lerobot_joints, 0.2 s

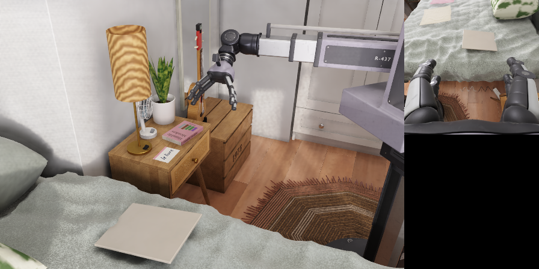R joints -53 63 90 54 -87 6, 280 637 288, -61 53 -59, 68 73 -6, 126, tips 18 -74 147, 18 74 147, -18 74 147, -18 -74 147. Torso joints 703. Camera -766 1045 820, 81 -29 -51, -34 -94 -1
{"j1.pos": -53.1, "j2.pos": 63.4, "j3.pos": 89.7, "j4.pos": 54.1, "j5.pos": -86.7, "j6.pos": 6.3, "grip.pos": 100, "thumb_x.pos": 18.4, "thumb_y.pos": -73.8, "thumb_z.pos": 146.7, "index_x.pos": 18.4, "index_y.pos": 73.7, "index_z.pos": 146.7, "middle_x.pos": -18.4, "middle_y.pos": 73.7, "middle_z.pos": 146.7, "ring_x.pos": -18.4, "ring_y.pos": -73.6, "ring_z.pos": 146.7, "t1.pos": 702.5}

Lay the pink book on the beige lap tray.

{"j1.pos": -48.7, "j2.pos": 70.2, "j3.pos": 96.0, "j4.pos": 56.8, "j5.pos": -86.2, "j6.pos": 5.8, "grip.pos": 100, "thumb_x.pos": 18.4, "thumb_y.pos": -73.8, "thumb_z.pos": 146.7, "index_x.pos": 18.4, "index_y.pos": 73.6, "index_z.pos": 146.7, "middle_x.pos": -18.4, "middle_y.pos": 73.6, "middle_z.pos": 146.7, "ring_x.pos": -18.4, "ring_y.pos": -73.6, "ring_z.pos": 146.7, "t1.pos": 702.5}
